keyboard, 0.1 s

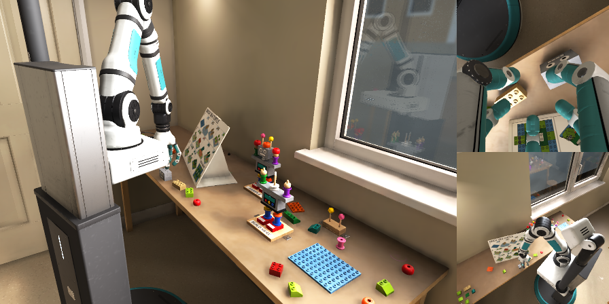R -273 521 1245, 0 100 0, 77 0 64, 60, tips 0 -38 146, 36 -12 146, 22 31 146, -22 31 146, -36 -12 147. Base. Camera 619, 0 35 94, 100 -1 0

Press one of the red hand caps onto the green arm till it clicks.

> x1 B -5 -28 0.0
